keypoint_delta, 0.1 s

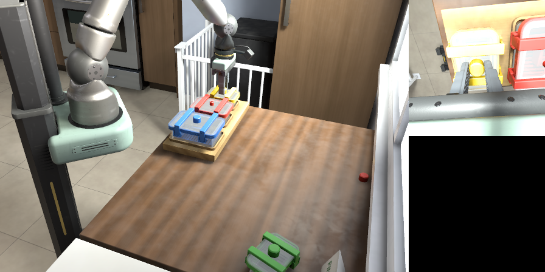R 70 598 1220, 0 100 0, -37 0 -93, 23. Base. Camera 686, 0 55 84, 100 -1 0

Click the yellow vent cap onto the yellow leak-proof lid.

R500495500492500479508500521 B500500500
